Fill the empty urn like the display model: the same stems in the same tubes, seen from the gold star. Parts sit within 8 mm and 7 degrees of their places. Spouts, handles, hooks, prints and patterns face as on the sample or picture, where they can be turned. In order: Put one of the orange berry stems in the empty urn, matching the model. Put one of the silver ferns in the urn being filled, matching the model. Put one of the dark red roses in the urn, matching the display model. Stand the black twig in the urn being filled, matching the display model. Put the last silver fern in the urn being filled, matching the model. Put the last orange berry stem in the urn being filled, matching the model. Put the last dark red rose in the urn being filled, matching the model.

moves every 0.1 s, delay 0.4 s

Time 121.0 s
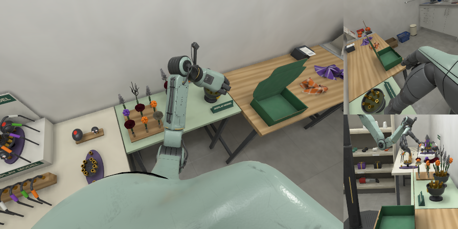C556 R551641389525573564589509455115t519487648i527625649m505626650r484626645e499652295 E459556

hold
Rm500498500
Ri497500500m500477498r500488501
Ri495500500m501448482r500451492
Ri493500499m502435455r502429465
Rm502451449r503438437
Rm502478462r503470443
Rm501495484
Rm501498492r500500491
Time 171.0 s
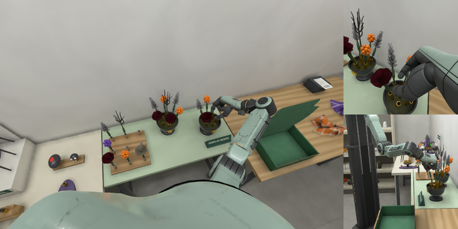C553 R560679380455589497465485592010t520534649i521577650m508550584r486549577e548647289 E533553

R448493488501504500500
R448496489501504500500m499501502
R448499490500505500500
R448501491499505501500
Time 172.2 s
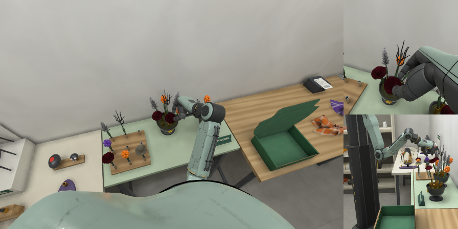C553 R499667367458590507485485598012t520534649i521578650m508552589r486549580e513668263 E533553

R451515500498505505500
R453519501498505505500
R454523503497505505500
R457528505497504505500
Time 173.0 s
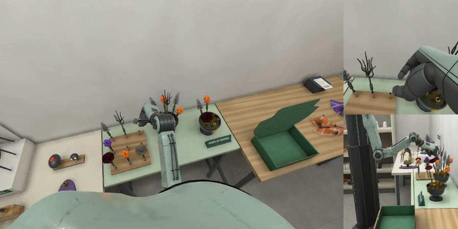C553 R457679367449586507500492600012t520534649i521578650m508552589r486549580e504670255 E533553

R483532506
R485525504500501500500
R485520503500501500500t500502499
R484515502
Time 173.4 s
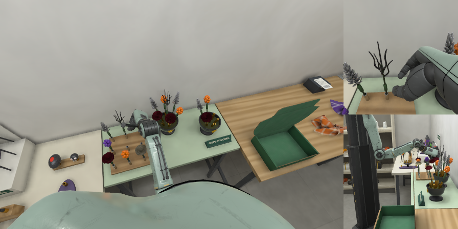C553 R441695369444583506506497600012t520534649i521578650m508552589r486549580e501669256 E533553

R486513501t500505499i500497499m500501499r500500499
R491508501t500501500i500499500m500501500r500500501
Rr500499500
R500500500t500502499i500497499m500500499r500500498
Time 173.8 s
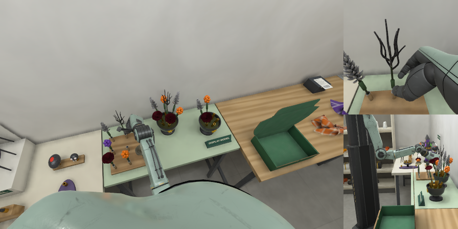C553 R433707371443582506508498600011t520535649i521578650m508552589r486549580e499669258 E533553

Rt500498500i500501500m500500499r500500499
Rt500500501i500498501m500500501r500500501
Rt500501501i500499501
Ri500496500r500500501
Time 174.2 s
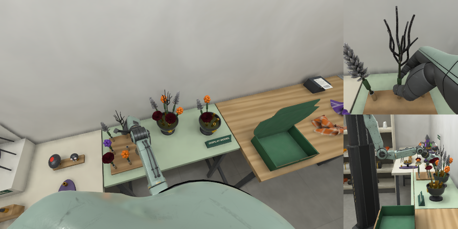C553 R429710372443582507508497600009t520537648i521577650m508553589r486548580e498669259 E533553

Rt500505500i501494500
Rt499505500i500495500
Ri500495500
Rt500505500i501494500
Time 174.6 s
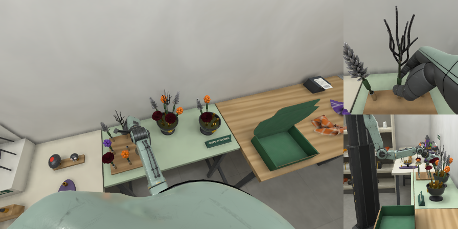C553 R429710372443582507508497600007t520538649i521575650m508553589r486548580e498669259 E533553

Rt501502499i501497499
Rt501506498i501493498m500500497r500500497
R501493500m500500496r500500496
R500483500t501508498i501493498
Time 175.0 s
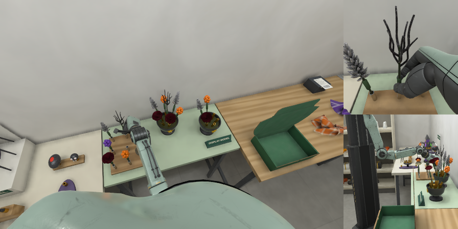C553 R429710372443582507508497600000t519542649i521570651m508553590r486548580e498669259 E533553

R500474500i501493498m500500496r500500496
R500468500m500500496
R504463497r500500497
R509459494m500500496r500501497
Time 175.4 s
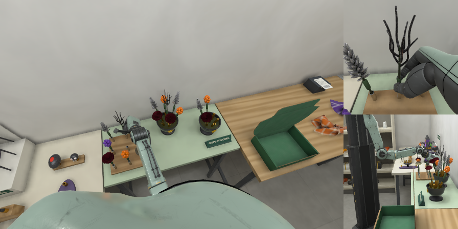C553 R429708372443582507508497600000t520542649i522569650m508553587r486548577e498669259 E533553

R517458491
R525458490m500500496r500501497
R531461490
R536464492499499500500r500501498
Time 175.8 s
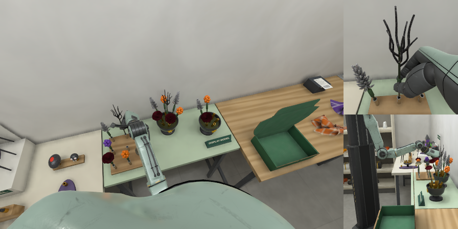C553 R430695371443582507508497600000t520543649i522569651m508553583r486548574e498668259 E533553

R540467494
R543470496499500500500
R545474498
R547476500
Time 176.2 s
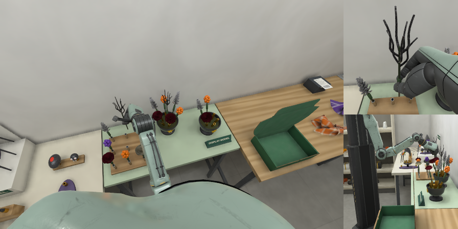C553 R442675367443582507508497600000t520543649i522569651m508553579r486549570e501669259 E533553

R548479502499499500500
R549481504
R550484505
R550486507499500499500
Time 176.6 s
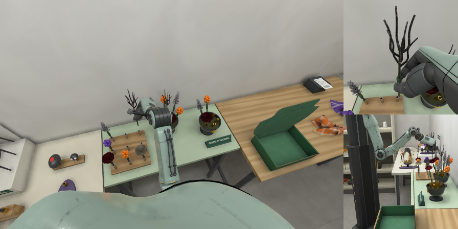C553 R458664365443582507509498600000t520543649i522569651m508553578r486550569e504669260 E533553

R550488509499499499500
R551490510
R551492512
R550494513500499500500
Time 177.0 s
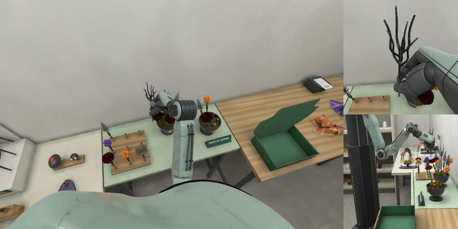C553 R482654366443582506508498600000t520543649i522569651m508553578r486550569e511666269 E533553

R550497514
R550500515500499499500
R549502516500499499500
R548505517500499500500
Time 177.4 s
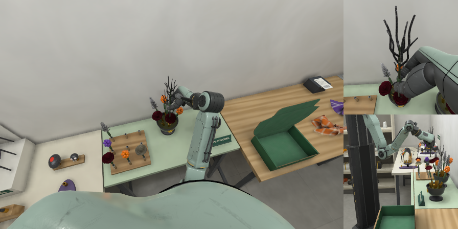C553 R502651370443582505507499600000t520543649i522569651m508553578r486550569e518663275 E533553

R547509518501499500500
R547512519501499499500
R545517518501499499500
R543522518501499499500
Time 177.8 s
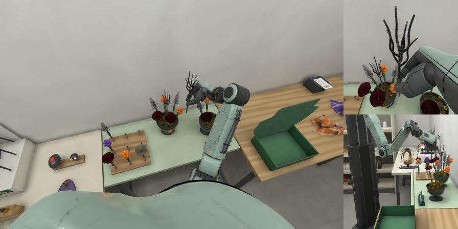C553 R527651378443582503504499600000t520543649i522569651m508553578r486550569e532656284 E533553

R538528516501499499500
R533533513501499500500
R525534508501499499500
R515531503
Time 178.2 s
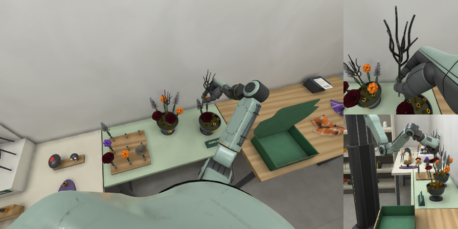C553 R544656385442582502502498600000t520543649i522569651m508553578r486550569e540651289 E533553

R508526500500500499500
R504521499
R502512499
R501505499
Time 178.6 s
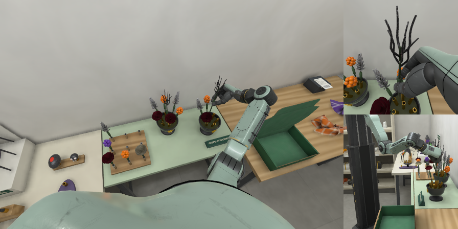C553 R559669390442581501499498600000t520543649i522569651m508553578r486550569e547646292 E533553

R500501500
hold
hold
hold
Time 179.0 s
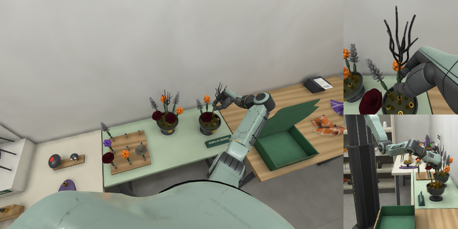C553 R562678390442582501499498600000t520543649i522569651m508553578r486550569e548646291 E533553

R500502500
R500505500
R500507500
R500508500500500499500
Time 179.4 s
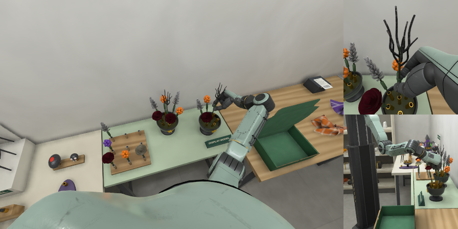C553 R562678390443582501499498600000t520543649i522569651m508553578r486550569e548646291 E533553

R500506500
hold
hold
hold
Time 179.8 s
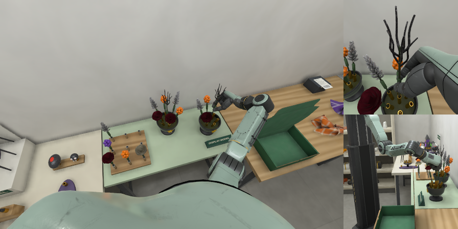C553 R562680390443582501499498600000t520543649i522569651m508553578r486550569e548646291 E533553

R500505500
R500512500
R500516500
R500516500
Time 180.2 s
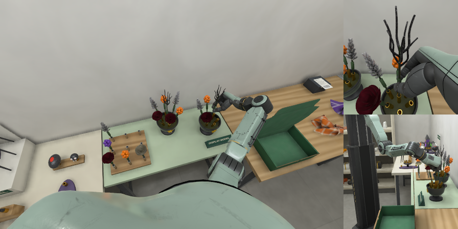C553 R562682390443582501499498600000t520543649i522569651m508553578r486550569e548646291 E533553

R500512500
R500508500t501505499i501494499
Rt500502500i500498500
R501501500t500499500i500501500
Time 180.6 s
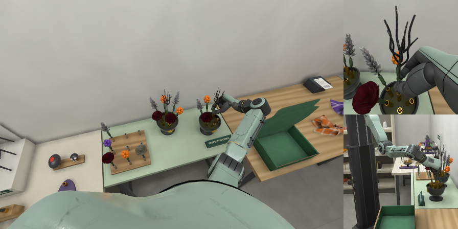C553 R562688390443582501499498600000t520543649i522569651m508553578r486550569e547646291 E533553

hold
R502499500i500501499
R506492500t500499500i500501500
R511483500t500497500i499503500
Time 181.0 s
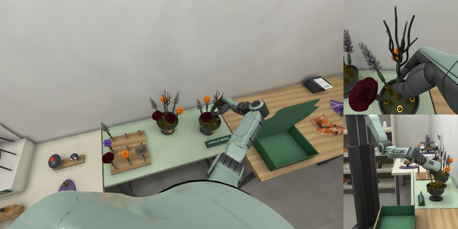C553 R562690391443582501499498600000t519542649i522569651m508553578r486550569e548646291 E533553

R514477500t500493500i499507500m500500502r500499503
R515476499i499507500m500499506r500499506
R515479493t500496500m500500505r500498507
R514484485i500502500m500500503r500499507
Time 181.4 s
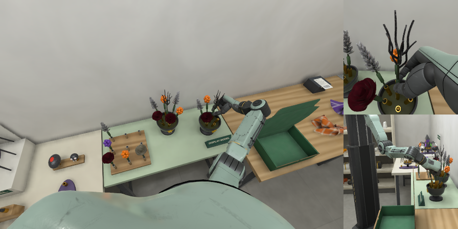C553 R564688390443582501499498600002t519541649i522571651m508553578r486550569e548646291 E533553

R509487473501500501500m500500503
R501489462m500500503r500500503
R487491460501500501500
R474492463m500500503
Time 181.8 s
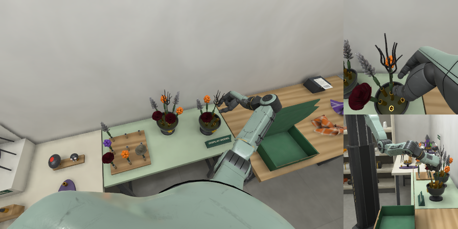C553 R570678388443582501499498600012t519534649i521578651m508552583r486549575e552643292 E533553

R464494467501500501500m500500503
R457495472
R451497476m500500502
R449497480500499502500
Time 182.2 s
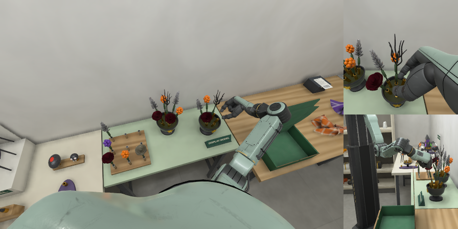C553 R568674373443582504500495600012t519534649i521578651m508552586r486548579e549651282 E533553

R447498483501499502500
R447499487
R446500490500499502500
R446500492
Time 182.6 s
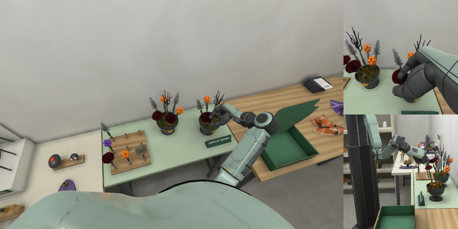C553 R547671360443582505501494600012t519534649i521578651m508552589r486548579e533663267 E533553

R446501494500499502500
R447502496
R447503498500498502500
R447504500
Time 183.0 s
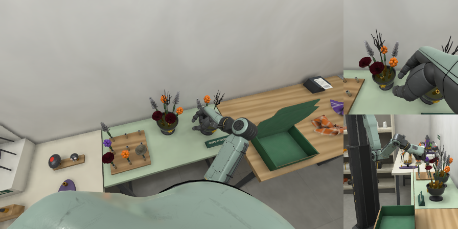C553 R523671355442581505500493600012t519534649i521578651m508552589r486548579e520668258 E533553

R447505501500499502500
R447505503500499502500
R447507504
R447508505500498501500
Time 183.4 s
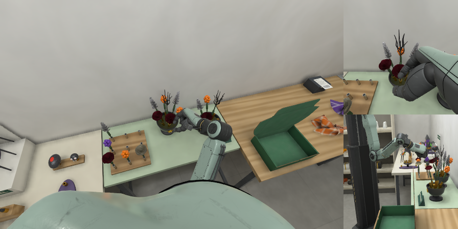C553 R503672354440580504498494600012t519534649i521578651m508552589r486548579e514670252 E533553

R448509507500498502500
R449511509500499502500
R449513509499499502500
R449514509
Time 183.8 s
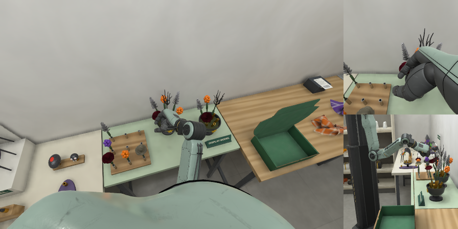C553 R479675356439579503497494600012t519534649i521578651m508552589r486548579e509671248 E533553

R450516511500499501500
R451519511500498501500
R453523511499498502500
R455526512
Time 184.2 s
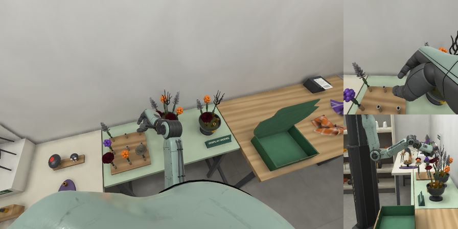C553 R453680359438578500494496600012t519534649i521578651m508552589r486548579e506670250 E533553

R458529511500500501500
R461533509500500501500
R468532506500500501500
R476530504500500500500
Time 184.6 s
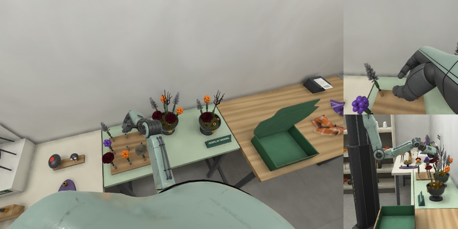C553 R432690364436577497491497600012t519534649i521578651m508552589r486548579e501669256 E533553

R480524502
R482520500t500502500i500498500
R484516499t500504499i500496499
R486513499t500502500i500498500
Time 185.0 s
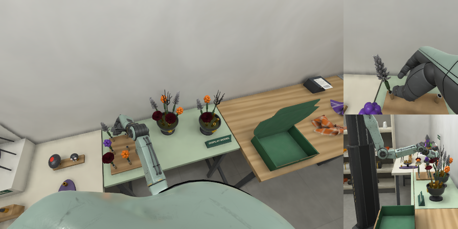C553 R418704366436577495490498599012t519534649i521578651m508552589r486548579e497668261 E533553

R491508500t500501500
hold
hold
R501500500
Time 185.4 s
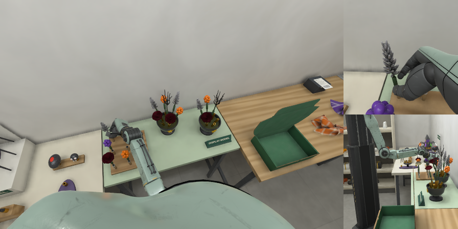C553 R411710366436577496490497600008t519537649i521575650m508552589r486548579e494667263 E533553

hold
Rt500503500i500496500
Rt500506500i500494500
Ri501493500
Rt500505500i501493500
Rt500505500i501493500
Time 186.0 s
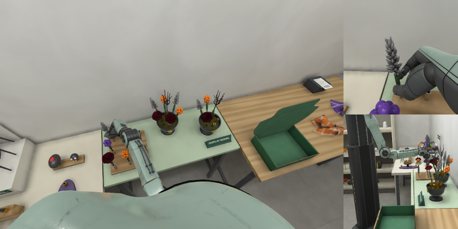C553 R409712366436577496491497600008t519537649i521576651m508552589r486548579e493667263 E533553

Rt500504498i500495498m500500499
Rt501507497i501493497m500500496r500500497
Rr500500496
R500497500t501510498i501491498m500500496
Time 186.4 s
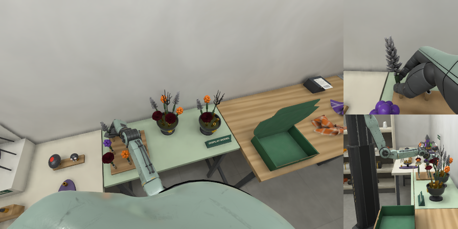C553 R409712366436577496491497600000t519541649i522570651m508552590r486548579e493667263 E533553

R500488500m500500496r500500497
R500478500m500500496r500500497
R500470500
R503466500m500500496r500501497
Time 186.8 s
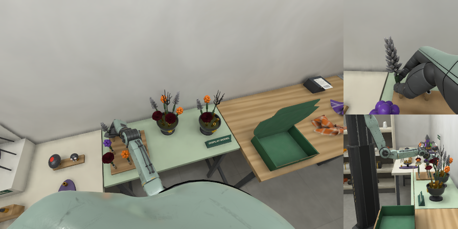C553 R409712366436577496491497600000t519542648i522568651m508552586r486548577e493667263 E533553

R510463499498502500500
R518462499497505500500
R525460500497506500500m500501498r500501498
R530460500496506500500
